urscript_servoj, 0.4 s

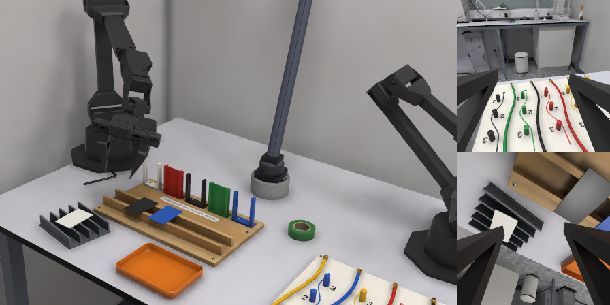R joints 52 -5 118 -18 62 35, 308 -246 120, 28 -8 -96, -39 90 -19, 56. L joints -83 -49 169 81 95 54, 264 487 198, 96 -27 -10, -28 -96 -8, 66. Camera 1250 485 720, -82 -40 -42, -46 89 5
servoj([0.9019, -0.0953, 2.0676, -0.3164, 1.0744, 0.6085]) # right
rq_move(39) # right
servoj([-1.4498, -0.8562, 2.9544, 1.4055, 1.6494, 0.9484]) # left
rq_move(0) # left

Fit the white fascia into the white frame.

servoj([0.7703, -0.1021, 2.1683, -0.4528, 0.8582, 0.9704]) # right
